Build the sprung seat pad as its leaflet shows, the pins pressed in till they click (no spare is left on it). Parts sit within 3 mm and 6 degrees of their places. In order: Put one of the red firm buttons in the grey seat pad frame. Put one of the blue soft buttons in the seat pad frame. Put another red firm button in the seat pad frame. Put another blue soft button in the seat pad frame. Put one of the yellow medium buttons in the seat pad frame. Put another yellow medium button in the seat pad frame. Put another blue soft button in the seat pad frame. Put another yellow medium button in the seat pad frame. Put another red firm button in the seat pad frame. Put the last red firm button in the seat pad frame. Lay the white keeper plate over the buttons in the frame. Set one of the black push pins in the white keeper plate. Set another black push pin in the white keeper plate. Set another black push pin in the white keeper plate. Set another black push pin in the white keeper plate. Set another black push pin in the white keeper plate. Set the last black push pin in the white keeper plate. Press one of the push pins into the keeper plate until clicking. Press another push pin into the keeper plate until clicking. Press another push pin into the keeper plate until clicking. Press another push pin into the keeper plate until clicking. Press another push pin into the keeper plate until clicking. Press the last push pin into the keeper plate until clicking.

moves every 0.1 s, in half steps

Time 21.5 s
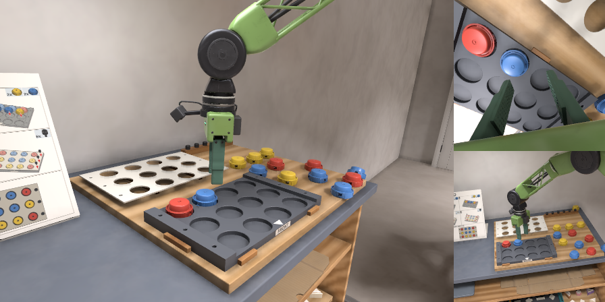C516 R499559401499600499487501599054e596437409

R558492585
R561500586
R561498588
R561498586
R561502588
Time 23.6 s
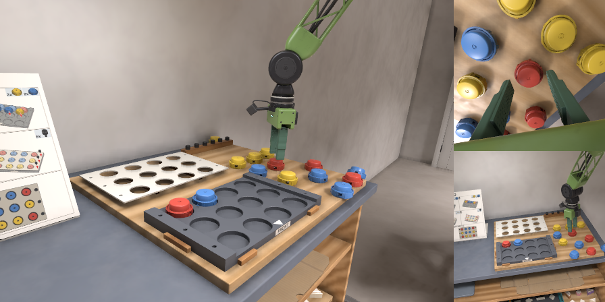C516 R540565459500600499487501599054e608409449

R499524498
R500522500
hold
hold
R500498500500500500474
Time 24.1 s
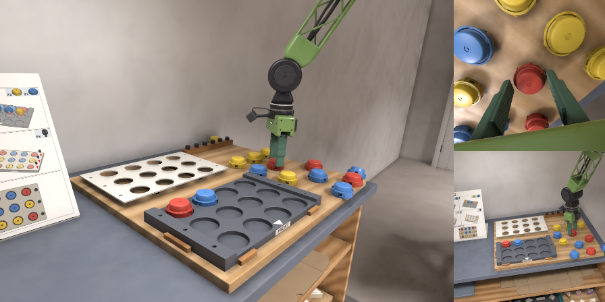C516 R540569459500600499487501599054e606412449

hold
hold
hold
hold
hold
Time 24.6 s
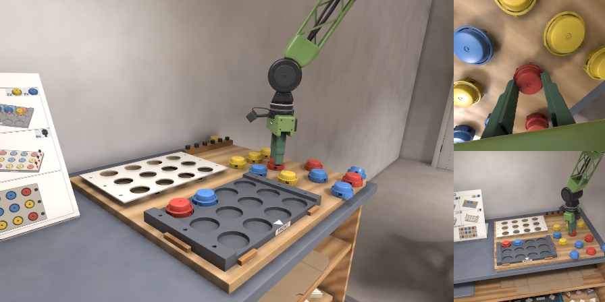C516 R539569459500600499487501599036e606413449

R500498500
R500484500
R498466496
R488446481
R476442461
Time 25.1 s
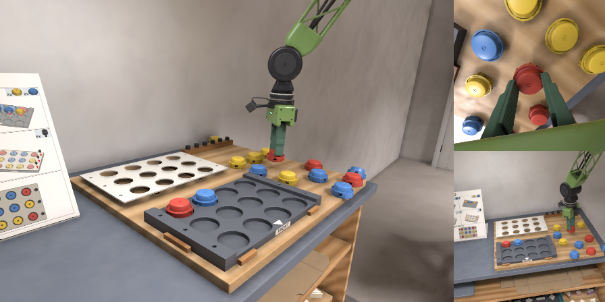C516 R538561456500600499487501599036e609408447

R462460436
R450484418
R445500411
R446500409
R447498410
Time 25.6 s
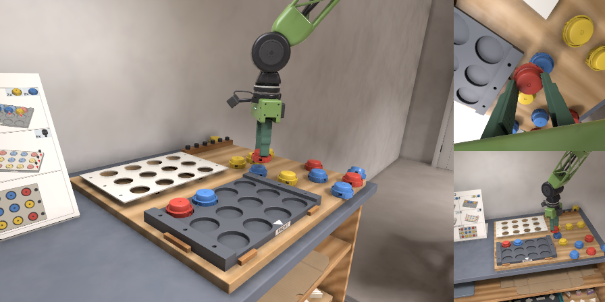C516 R524557433500600500487500599036e606411432

R448506412
R454522425
R464538440
R480544468
R495538489
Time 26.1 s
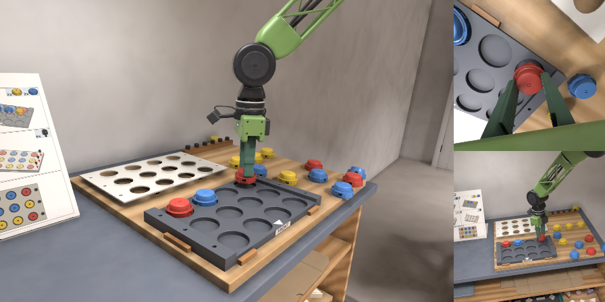C516 R515565418501600500487500599036e600423421

R500526500
R500522500
R500514500
hold
hold
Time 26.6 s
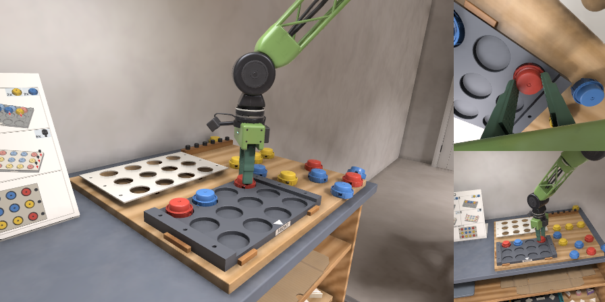C516 R515568418500600499487501599036e599426421

hold
hold
R500502500500500500512
hold
hold
hold
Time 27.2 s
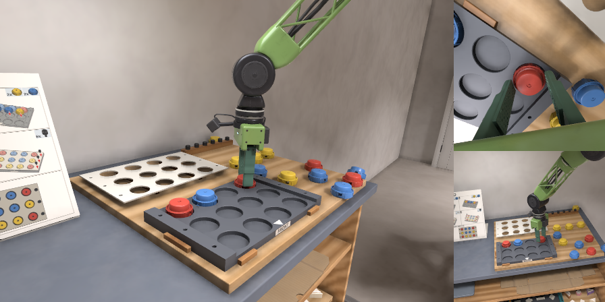C516 R515569418500600499487501599049e599426421

R500492500
R500480500
R506466513500500500505
R514456533
R521462556
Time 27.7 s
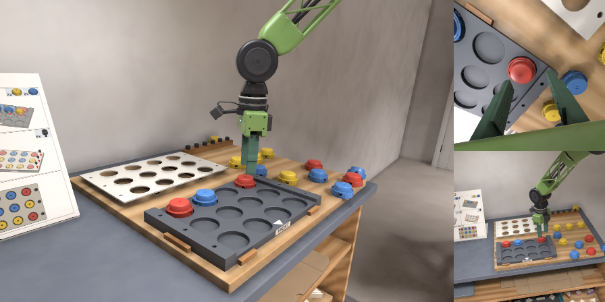C516 R517561423500600499487501599054e601420423

R530480574
R534500582
R534510577
R527520558
R514526533
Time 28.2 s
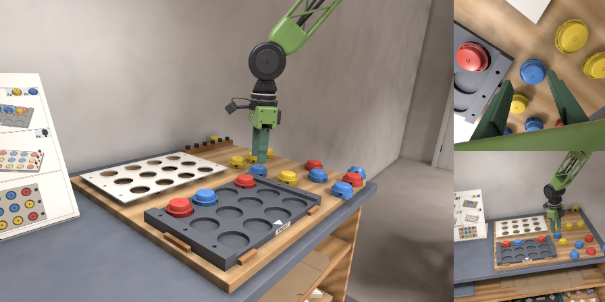C516 R525562441500600499487501599054e604415436

R504522513
hold
hold
hold
hold
R499510498
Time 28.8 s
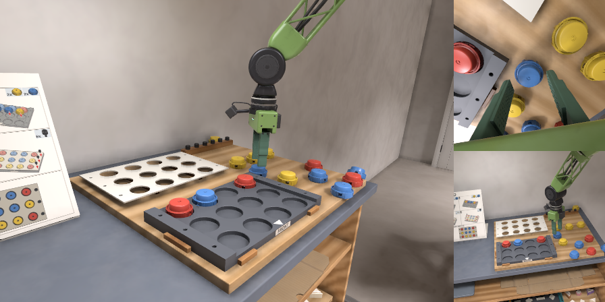C516 R525564442500600499487501599054e603416437

R501522497
R501526497
R500520500
R500510500
hold
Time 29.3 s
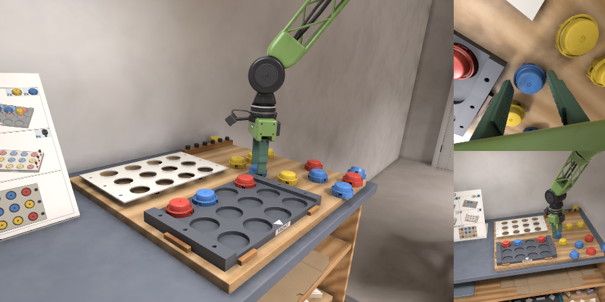C516 R525569442500600499487501599054e601420437

R500500500500500500474
hold
hold
hold
hold
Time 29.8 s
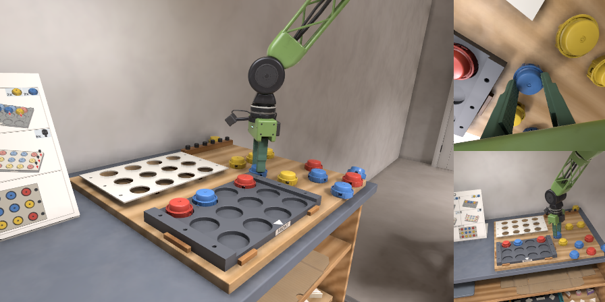C516 R525569442500600499487501599036e601420437

hold
R500498500
R500484500
R498468496
R492448484
R482440469
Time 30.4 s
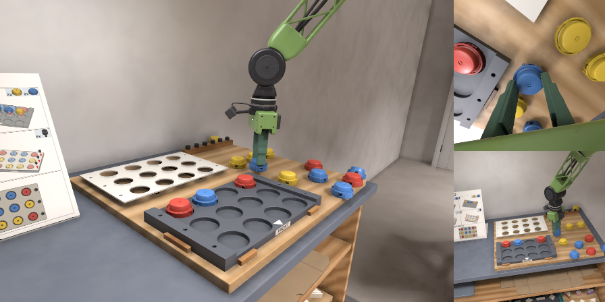C516 R524563440500600499487501599036e603416436

R468456444
R456482426
R448498414
R450500413
R451502415501500502500
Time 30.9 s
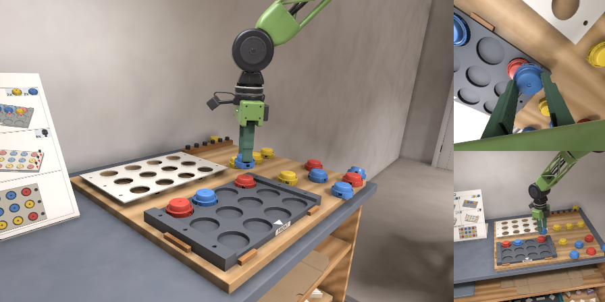C516 R513557421500600500487501599036e601420423

R453510418
R461526435
R473542455
R487542478
R496532493
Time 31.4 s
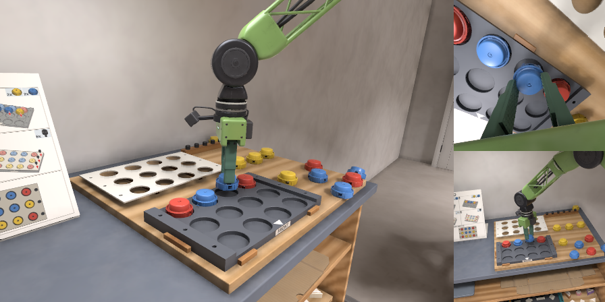C516 R504564405500600500487500599036e597433413

R500524500
R500520500
R500512500
hold
hold
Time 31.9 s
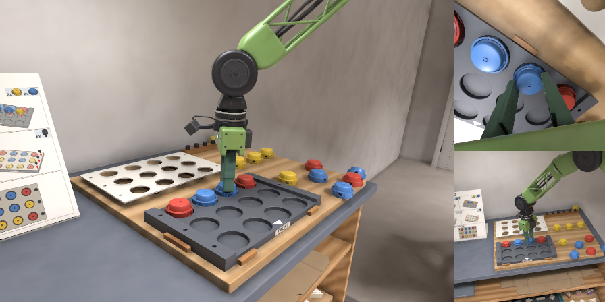C516 R504568405500600500487500599036e596435413

R500502500
R500502500500500500512
hold
hold
hold
R500498500
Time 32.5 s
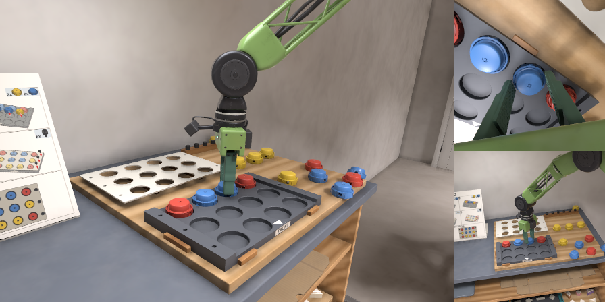C516 R504569405500600500487500599048e596435413

R500484500
R501468506500500500506
R505458533
R509458563
R512472588
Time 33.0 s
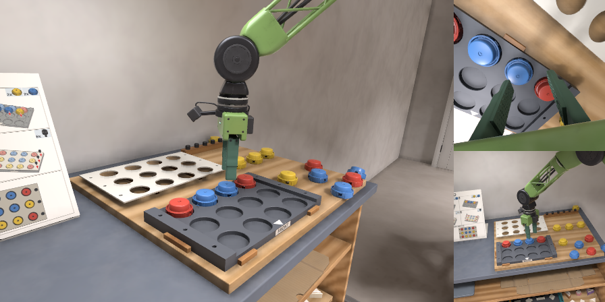C516 R505560412500600500487500599054e598429417

R517490597
R516498599
R517498601
R517500601
R517504601
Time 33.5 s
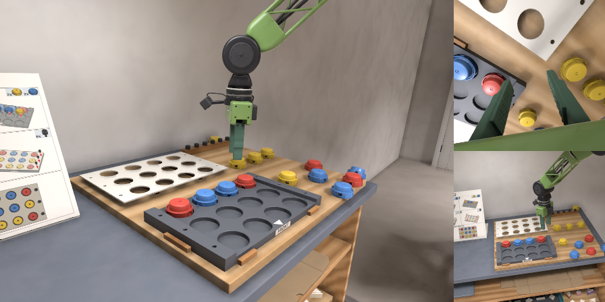C516 R509559440500600500487500599054e600424435

R515506598
R513512589
R510524560
R505528529
R502520508
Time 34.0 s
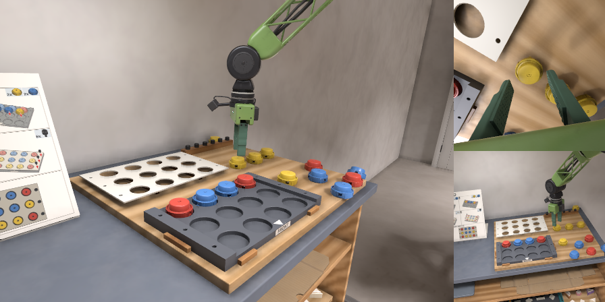C516 R512564459500600500487500599054e600426447

hold
hold
hold
R496510497
R495518494
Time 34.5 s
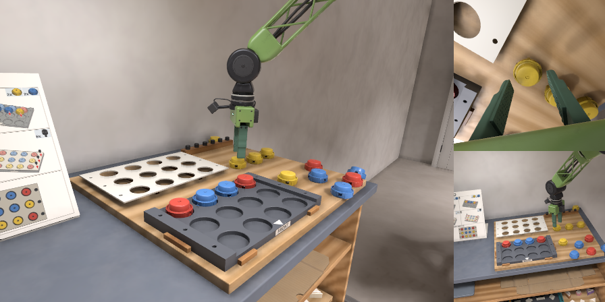C516 R512565459500600500487500599054e599427447

R497524495
R499520498
R500512500
R500506500
R502500499500500500473
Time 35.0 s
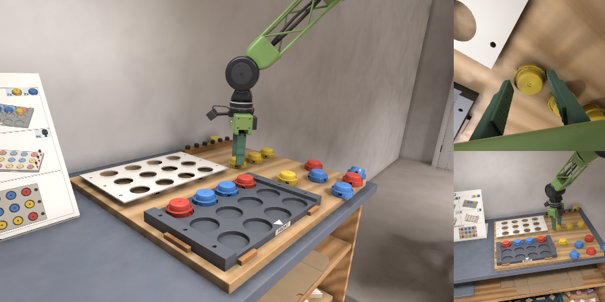C516 R512569458500600500487500599054e598430447

hold
hold
hold
hold
hold
